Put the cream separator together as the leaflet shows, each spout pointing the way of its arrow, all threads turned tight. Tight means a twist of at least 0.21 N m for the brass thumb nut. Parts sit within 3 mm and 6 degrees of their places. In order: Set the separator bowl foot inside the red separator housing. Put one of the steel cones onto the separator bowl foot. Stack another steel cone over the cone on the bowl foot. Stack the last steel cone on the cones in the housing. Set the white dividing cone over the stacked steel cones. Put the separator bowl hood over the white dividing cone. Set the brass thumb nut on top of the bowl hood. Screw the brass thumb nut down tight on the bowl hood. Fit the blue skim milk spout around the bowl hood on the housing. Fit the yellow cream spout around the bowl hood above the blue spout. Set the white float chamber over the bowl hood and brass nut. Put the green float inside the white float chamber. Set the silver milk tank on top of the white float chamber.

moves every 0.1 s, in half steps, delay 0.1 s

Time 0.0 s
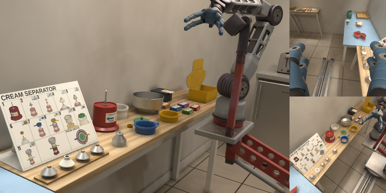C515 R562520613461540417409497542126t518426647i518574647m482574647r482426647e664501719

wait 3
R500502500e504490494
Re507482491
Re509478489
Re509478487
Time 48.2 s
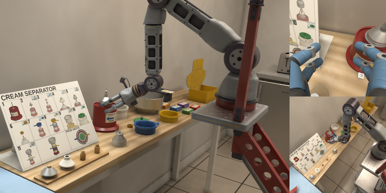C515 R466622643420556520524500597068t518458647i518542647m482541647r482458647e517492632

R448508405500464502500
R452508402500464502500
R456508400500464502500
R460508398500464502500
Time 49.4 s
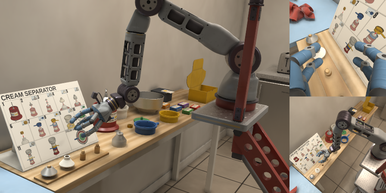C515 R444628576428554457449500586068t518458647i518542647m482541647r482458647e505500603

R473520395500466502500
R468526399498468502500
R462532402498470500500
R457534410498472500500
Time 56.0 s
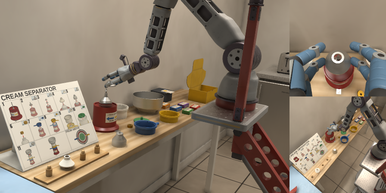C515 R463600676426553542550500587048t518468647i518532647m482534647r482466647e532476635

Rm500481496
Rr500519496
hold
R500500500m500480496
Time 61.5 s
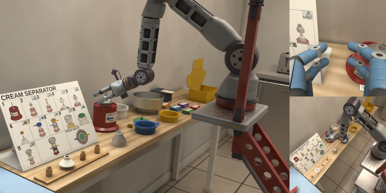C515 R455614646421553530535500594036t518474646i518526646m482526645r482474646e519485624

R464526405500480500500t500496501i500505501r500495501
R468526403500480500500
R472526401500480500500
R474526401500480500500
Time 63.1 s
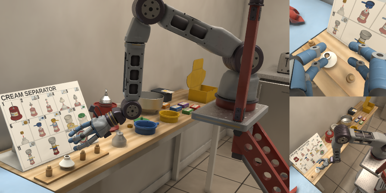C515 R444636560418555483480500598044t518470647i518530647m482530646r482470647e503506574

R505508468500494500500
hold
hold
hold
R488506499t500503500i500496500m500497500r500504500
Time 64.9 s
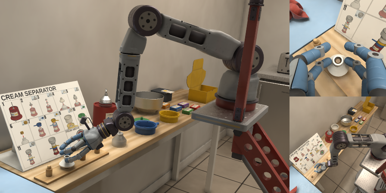C515 R438645553419555480477500597025t518480647i518520646m482521647r482479647e501516569

Rt500505499i500494499m500493498r500507498
Rt500507497i500490496m500489496r500511496
Rm500489496
Rt500505499i500493498m500489497r500510497
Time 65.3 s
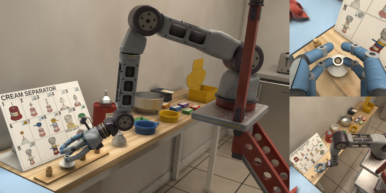C515 R438645553419555480477500597010t518487645i518512644m482518646r482483646e501516569

Rt500502500i500497500r500510497
Rm500490497
Rt500495502i500508503m500499500r500501500
Ri500508503r500502500
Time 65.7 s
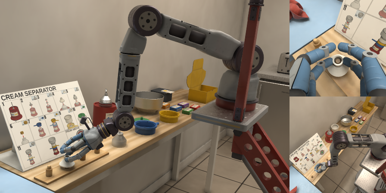C515 R438645553419555480477500597003t518489644i518508644m482517647r482483646e501516569

R500496502m500498500r500502500
R500476504t500498501r500503500
R499452510m500496499
R499432532500504500500r500504499
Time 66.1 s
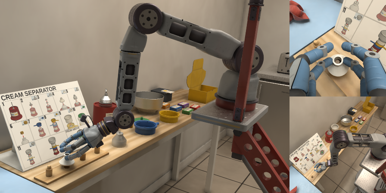C515 R438641553419555480477500597015t518484647i518516646m482518647r482482647e502514569

R499426558500510500500m500496499r500505499
R501436582500514500500m500495499
R502450595500518500500r500505499
R505460603500518498500r500505498
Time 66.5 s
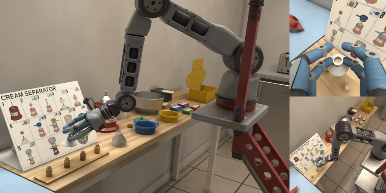C515 R438627567417555486484500599016t518484647i518516646m482518647r482482648e505501577

R509462603500518500500m500494498r500506498
R513462605500518500500
R517462602500520500500r500506498
R519462602502520500500
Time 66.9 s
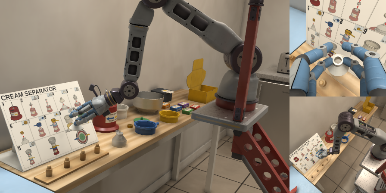C515 R440619589417555497497501600016t518484647i518516646m482518647r482482647e508492590

R522462600502520500500m500493498r500507498
R528462601500520500500
R532460599500518500500m500493497r500507497
R534460597500518500500m500492497r500508497
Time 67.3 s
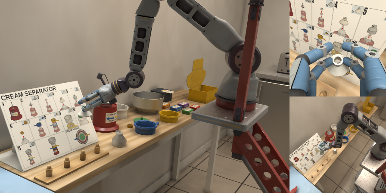C515 R445611611417555509512500599016t518484647i518516646m482518647r482482647e514484602

R538460596500520500500
R542460594500520500500
R544460592500520500500m500492497
R549460590500520500500r500509497
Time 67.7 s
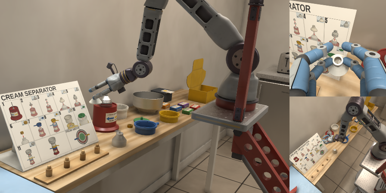C515 R454602632419555521525501597016t518484647i518516646m482517647r482483647e522476613

R551460589502520500500m500491497
R555460587502520500500
R553462587500522500500
R540468594500522498500r500510497
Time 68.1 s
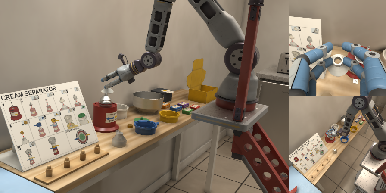C515 R465594651423555532539500592016t518484647i518516646m482517647r482483647e533468621

R522480598500520498500m500490497
R488500595500516500500
R459518585500510500500r500510496
R446526564500506500500r500511496
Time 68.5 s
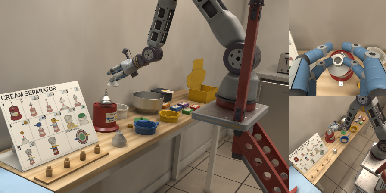C515 R466591671428555542550500586016t518484647i518516646m482517647r482483647e539466628

R456522540
R474512518m500489496
R490504505
Rr500511496
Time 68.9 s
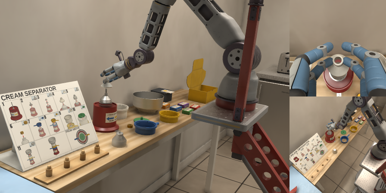C515 R459595679429555543552500585016t518484647i518516646m482517647r482483647e534472633

Rm500488496
hold
R500502500r500512496
R502516498
R502530496502500502500
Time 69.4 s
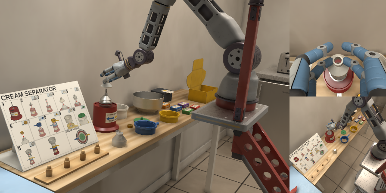C515 R459596679429555543552500586016t518484647i518516646m482517647r482483647e534473633

R502544496m500487496
R500550498
R500550500
R500542500m500487495r500513495
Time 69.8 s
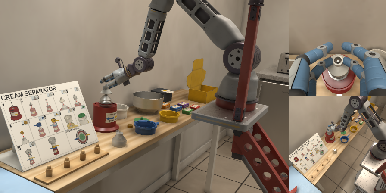C515 R459605678428554543552500586016t518484647i518516646m482517647r482483647e529479636

R500530500
R500522500
Rm500487495
Rr500514495
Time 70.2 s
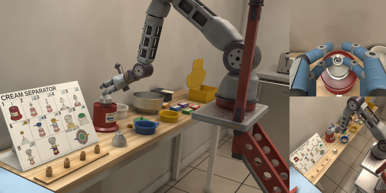C515 R459611678428554543552500586016t518484647i518516646m482517647r482483647e526485638

Rm500486495
hold
Rt500498500i500502500m500488495r500513495
Rt500495500i500505501m500492496r500509496
Rt500492500i500509500m500497496r500504496
Rt500490500i500511500m500501497r500499497
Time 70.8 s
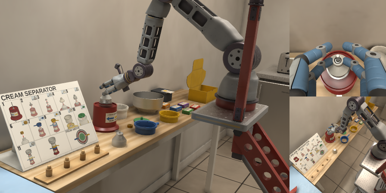C515 R459611678428554543552500586022t518481647i518518647m482517646r482483647e525485638

Rm500503498r500497498
Rm500505499r500495499
R500500500m500506501r500493501
Rm500507502r500493502
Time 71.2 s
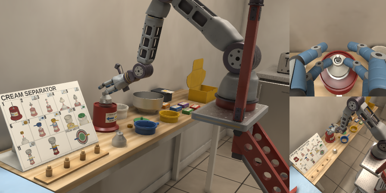C515 R459611678428554543552500586040t518472647i518528647m482521644r482479644e525485638

Rm500506502r500494502
hold
Rm500502501r500498501
hold
hold
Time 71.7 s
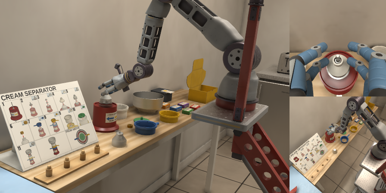C515 R459611678428554543552500586040t518472647i518528647m482528646r482472646e525485638

R519502488t500497500i500503500m500503500r500497500
R539504469498498498500t500494500i500506500m500506500r500494500
R553512444498496496500
R554522426498494496500
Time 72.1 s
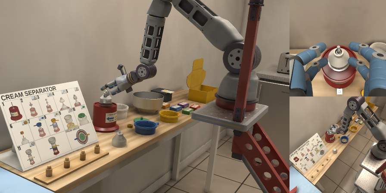C515 R464611674428555542551500586047t518468647i518532647m482531647r482469647e526484638

R547532414498490496500
R538540407498486498500
R532546406498486498500
R532546406498486496500
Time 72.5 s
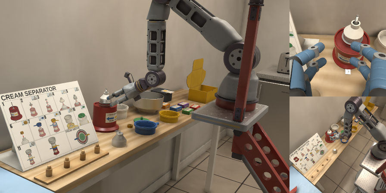C515 R474619655426557536544500590052t518466647i518534647m482534646r482466647e521487633

R536546409498484496500
R540548411498484496500
R543548413498484496500
R543546417498484498500
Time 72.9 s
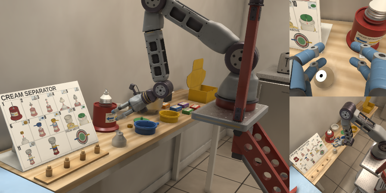C515 R482629636425560528534500594052t518466647i518534647m482534646r482466647e512497626

R538538433498488498500
R530528452498490498500
R516516475
hold
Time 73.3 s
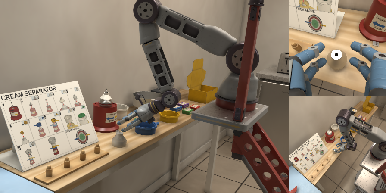C515 R489636623424561520526500597052t518466647i518534647m482534646r482466647e504508619

hold
hold
R488506503t500502500i500498500m500498500r500502500
R475514506t500505500i500495500m500495500r500505500
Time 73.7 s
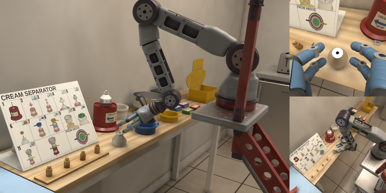C515 R489636622424561520526501597052t518466647i518534647m482534646r482466647e504509619

R467524507t500504499i500495499m500495499r500506499
R467528507t500501500i500499500m500499500r500501500
R478528504t500501500i500499500m500499500r500501500
R490524503t500505499i500495499m500495499r500505499
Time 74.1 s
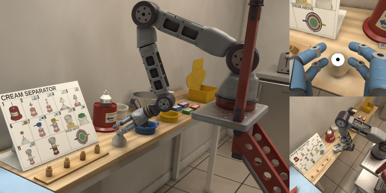C515 R483641624424561520526501597044t518470646i518530646m482530646r482471646e503512619

R496516502t500501500i500499500m500499500r500501500
hold
Rm500502501
Rt500501500i500499500m500499500r500501500
Rt500505500i500496500m500496500r500504500
